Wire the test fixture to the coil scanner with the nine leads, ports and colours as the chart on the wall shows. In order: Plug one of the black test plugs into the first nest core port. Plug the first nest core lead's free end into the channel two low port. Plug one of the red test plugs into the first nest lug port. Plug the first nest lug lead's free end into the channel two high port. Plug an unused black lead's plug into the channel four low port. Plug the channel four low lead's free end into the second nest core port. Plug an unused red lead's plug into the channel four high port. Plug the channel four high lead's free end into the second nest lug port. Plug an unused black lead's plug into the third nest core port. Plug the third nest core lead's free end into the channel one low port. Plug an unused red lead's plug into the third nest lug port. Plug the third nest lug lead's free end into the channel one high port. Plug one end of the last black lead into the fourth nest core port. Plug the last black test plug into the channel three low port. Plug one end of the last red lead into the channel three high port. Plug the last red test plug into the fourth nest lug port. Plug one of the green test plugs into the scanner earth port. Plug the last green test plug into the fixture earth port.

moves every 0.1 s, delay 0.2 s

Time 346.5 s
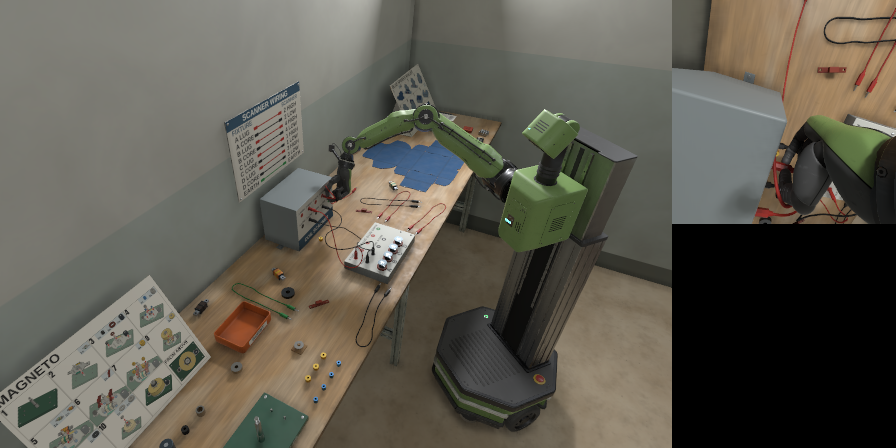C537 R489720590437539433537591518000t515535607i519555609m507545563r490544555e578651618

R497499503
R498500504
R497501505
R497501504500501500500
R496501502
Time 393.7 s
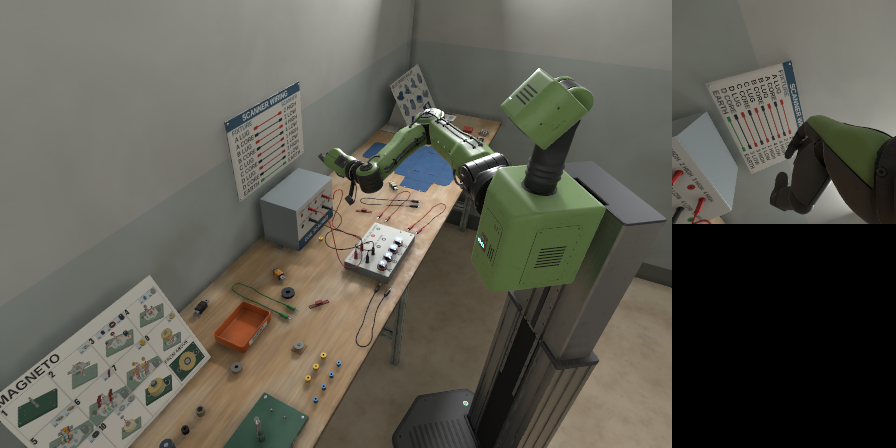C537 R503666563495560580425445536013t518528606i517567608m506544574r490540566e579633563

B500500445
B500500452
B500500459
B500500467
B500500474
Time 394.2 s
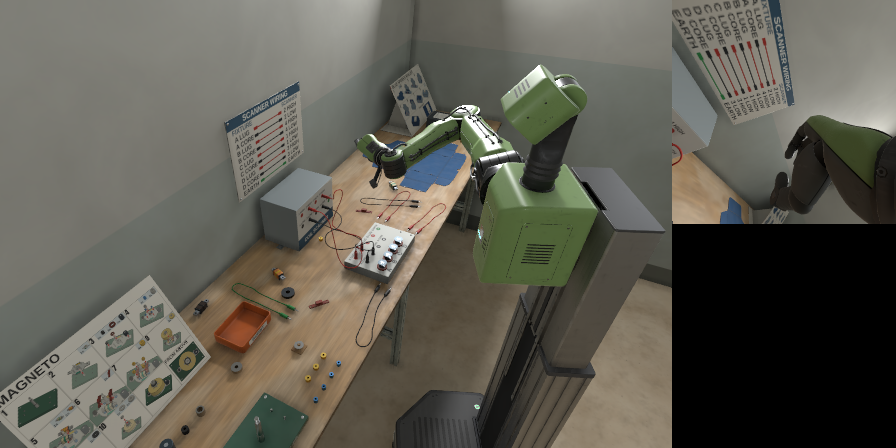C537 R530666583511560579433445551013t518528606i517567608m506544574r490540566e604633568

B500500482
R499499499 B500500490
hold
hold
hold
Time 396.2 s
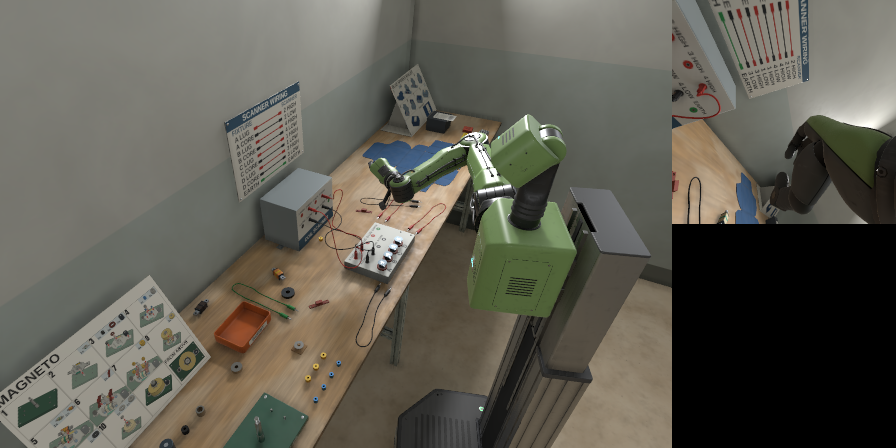C537 R539694588515560579436445554013t518528606i517567608m506544574r490540566e612659569

R499523499e500522500
R499522500e500522500
R499519500e501524500
R499514499e501524500
R500508499e501515500
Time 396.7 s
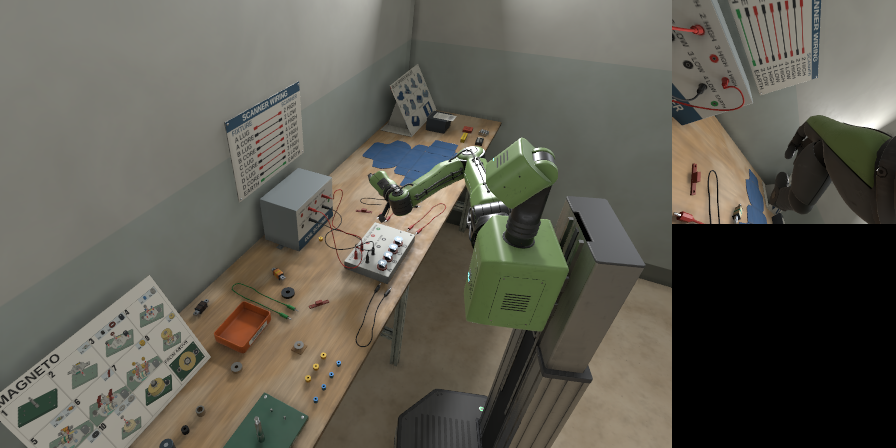C537 R539706588516560579436445554013t518528606i517567608m506544574r490540566e612672569

hold
hold
R501495511501504501500
R503490525502509502500
R506488535501513503500
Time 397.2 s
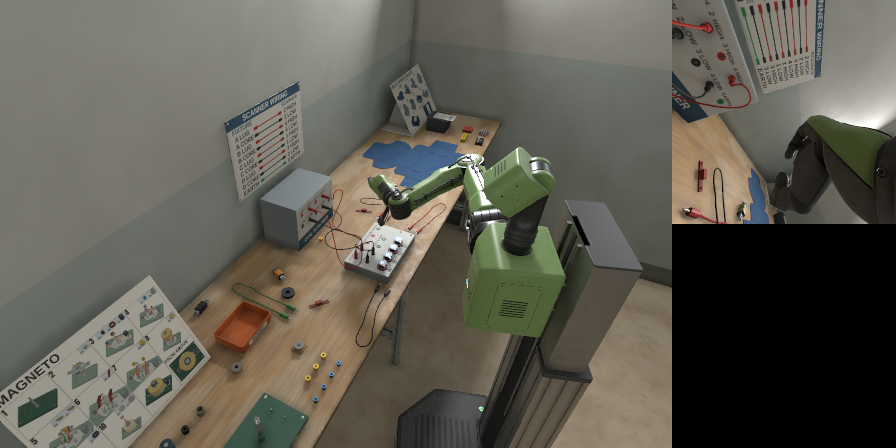C537 R539707590517559579438444556013t518528606i517567608m506544574r490540566e612676568

R510487541501516503500
R515490542500517502500
R519493541498518500500
R522499538497518499500
R524504535495517499500
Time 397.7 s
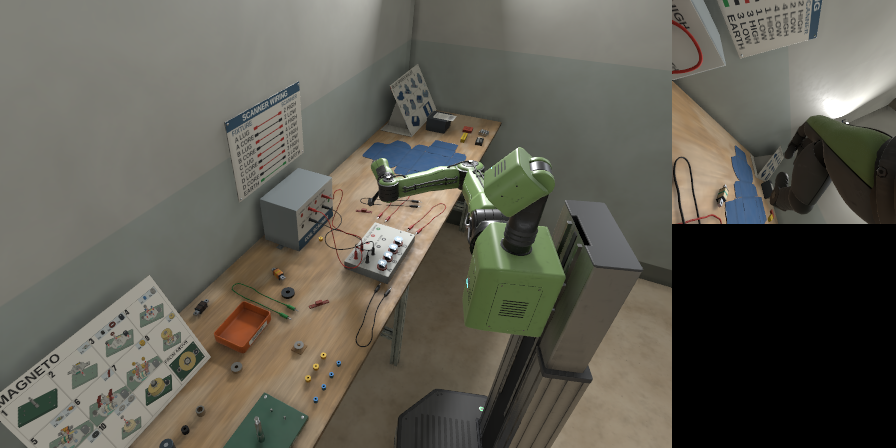C537 R546702611538561570459443572013t518528606i517567608m506544574r490540566e612683568

R525509531494516498500
R525513527492515498500
R525517523490515497500
R525520519489514497500
R523523515489513497500
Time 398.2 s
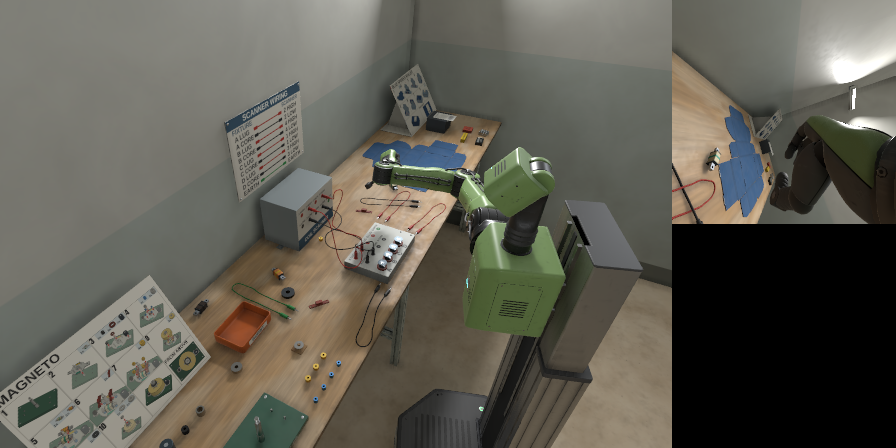C537 R560708627559567545482456588013t518528606i517567608m506544574r490540566e608692566

R522525511488512497500
R521528508487511497500
R519530505486510497500
R516533501485509497500
R513536498485507498500
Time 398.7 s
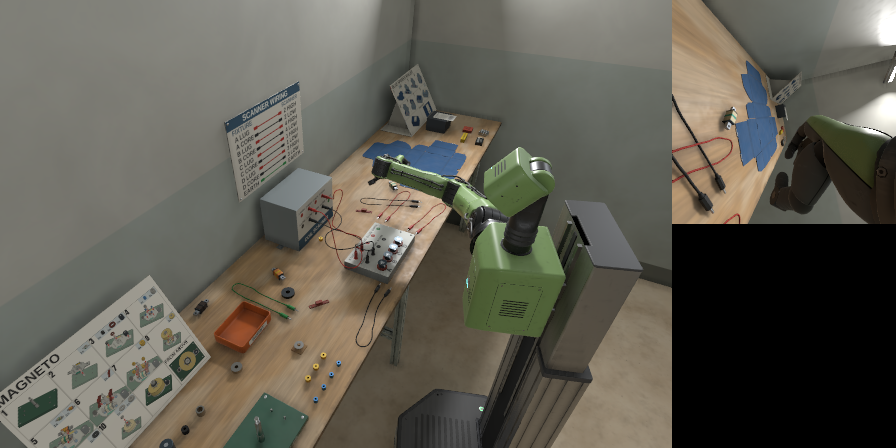C537 R572722631569571513502480598013t518528606i517567608m506544574r490540566e602699564

R509538497489505499500
R506536497493503499500
R504530497496501500500
R502522498498501500500
R500512499499500501500
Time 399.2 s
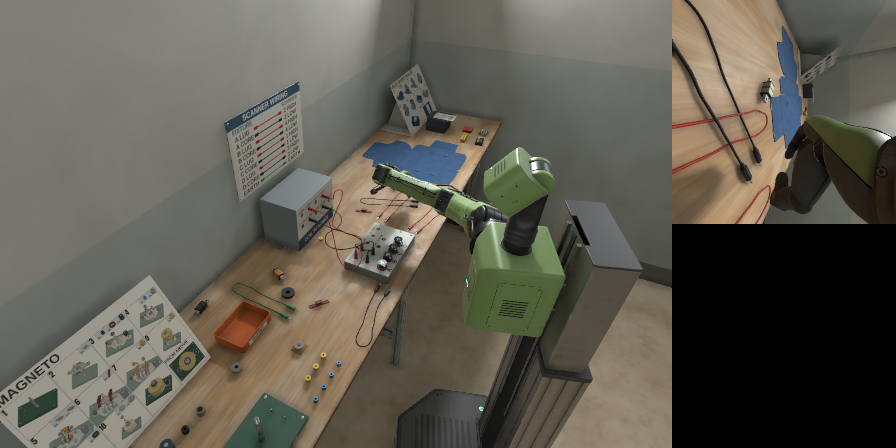C537 R577741629572569494510499599013t518528606i517567608m506544574r490540566e597706561

hold
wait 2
R500500500500500500500
R501501499
R505507498500501498500
R509514496499501497500
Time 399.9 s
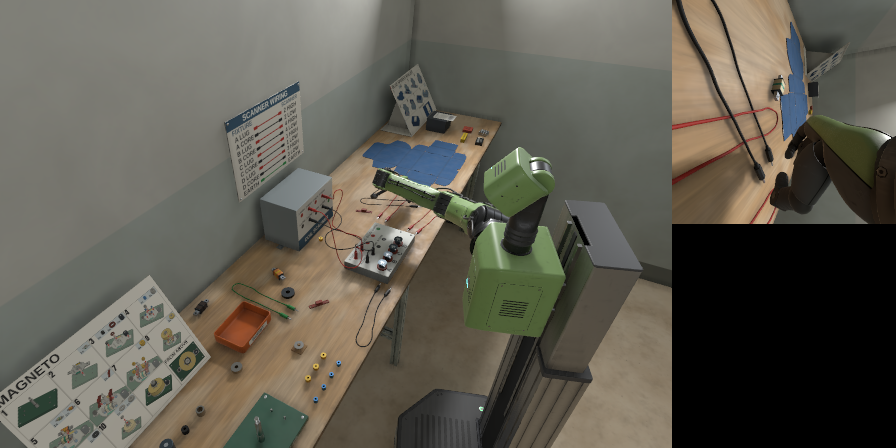C537 R577745629571570493510500599013t518528606i517567608m506544574r490540566e597707560

R509518495
R506518495500501499500
R504515496
R501511496
R500506497
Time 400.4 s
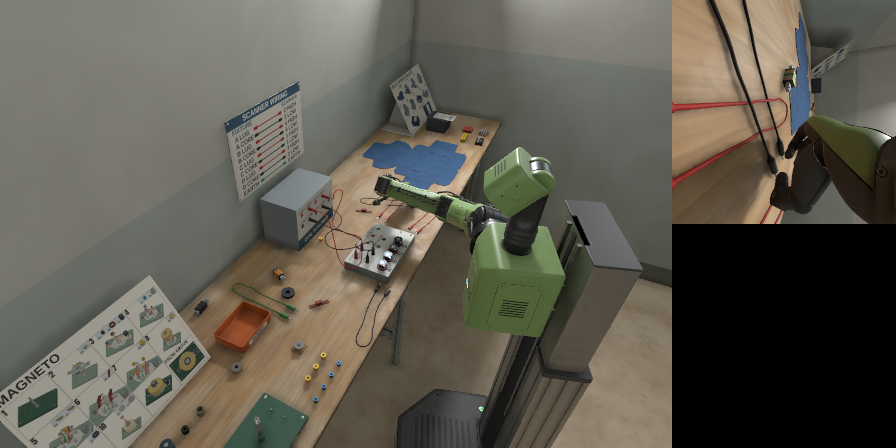C537 R581753627574567491512500599013t518528606i517567608m506544574r490540566e598711559

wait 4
R500499500
hold
hold
hold
R500500499
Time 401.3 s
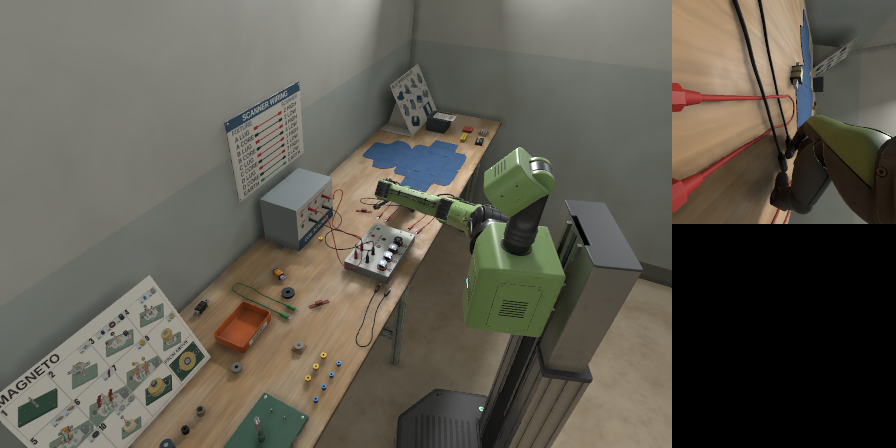C537 R581755626573567491512500599013t518528606i517567608m506544574r490540566e598712558

R500502498
R500504498
R500505499
R500505499
R500505500
R500505500500500501500
R500500500500500500500
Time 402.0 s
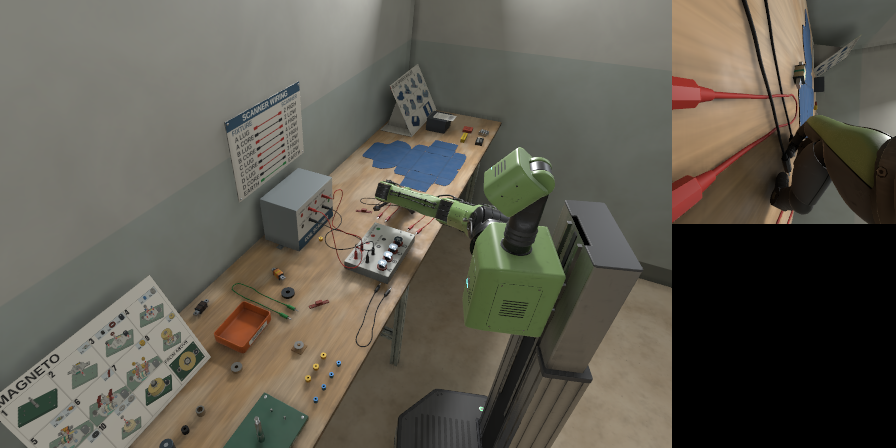C537 R581756626573568491512500599013t517528606i517567608m506544574r490540566e598712558

Rt501499501
Ri500499500
hold
hold
hold
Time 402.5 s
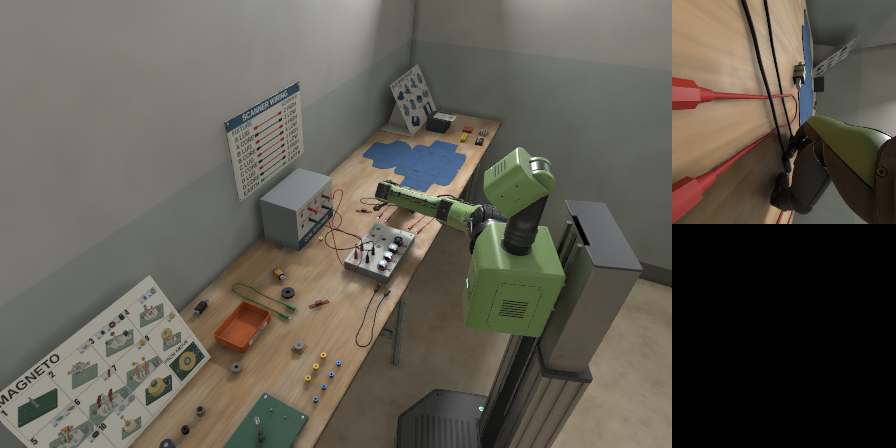C537 R581756626573568491512500599013t517528606i517567608m506544574r490540566e599712558

Rt501499501
Rt501504501i501495500
hold
Rt500504500i500495500
Rt500503500i500495500
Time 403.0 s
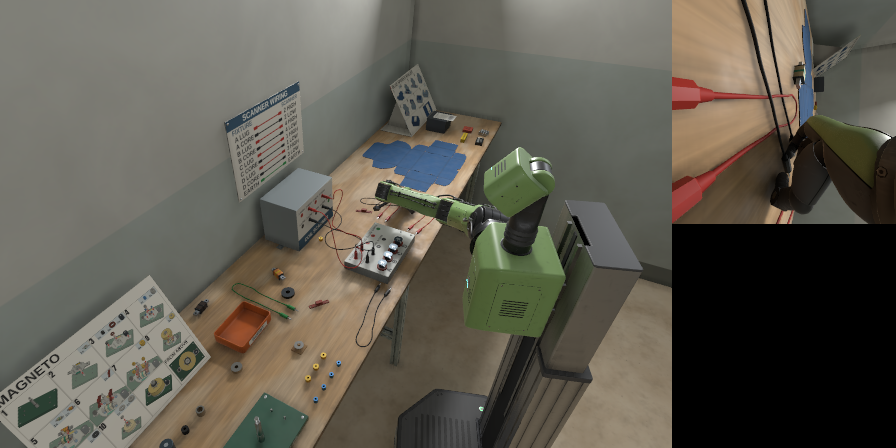C537 R581756626573568491512500599010t517529607i518564608m506544574r490540566e598712558

Ri500495500
Rt501502500i501495500
Rt501503500i501495500
Ri501495500
Rt500500499i500498499
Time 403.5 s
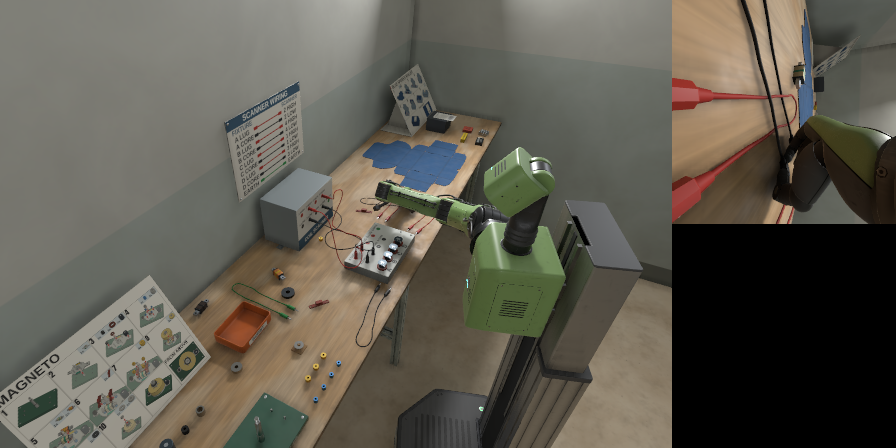C537 R581756626573568491512500599003t517533607i518558608m507544574r490540566e599712558

Rt501507495i501492495m500500498r500501499
Rt502514491i503486490m500500497r500500497
Rt503518489i504483488m500500497
Rm500500497r500500497
Rt502519489i504482488m500500497r500500497
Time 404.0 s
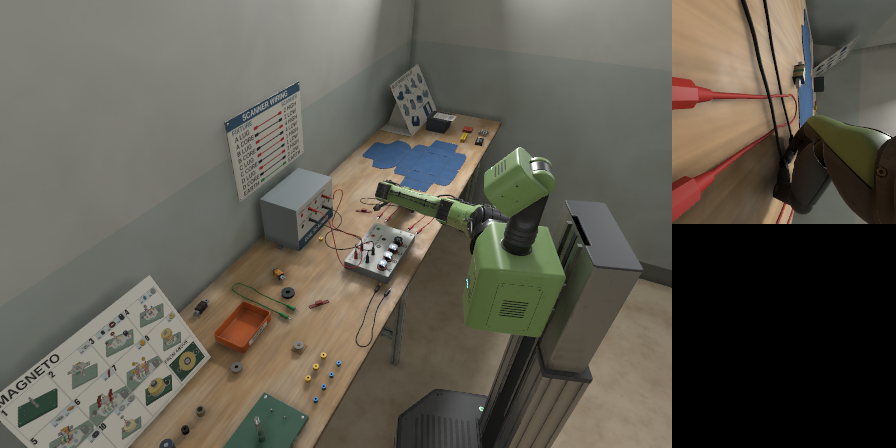C537 R581756626573568491512500599001t517534606i519557608m507544571r490540563e599712558

Rm500500497
Rm500500497r500500497
hold
Rm500500497r500501497
hold
Rm500500497r500501498
